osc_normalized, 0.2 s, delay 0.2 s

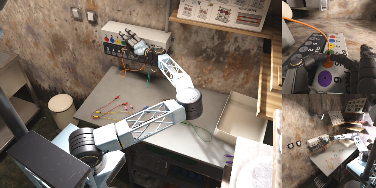R 818 299 355, 15 98 -13, -1 13 99, 4, tips 0 -16 157, 30 104 173, 0 11 160, -30 96 175. Base. Camera -249 -486 1239, 59 37 -72, 52 -85 -2

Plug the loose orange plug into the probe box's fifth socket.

[0.000, 0.000, 0.000, 0.000, 0.000, 0.000, 0.71, 0.000, -0.010, 0.000, 0.000, 0.003, -0.006, 0.000, 0.022, 0.005, 0.000, 0.040, -0.036, 0.000, 0.000, 0.000]
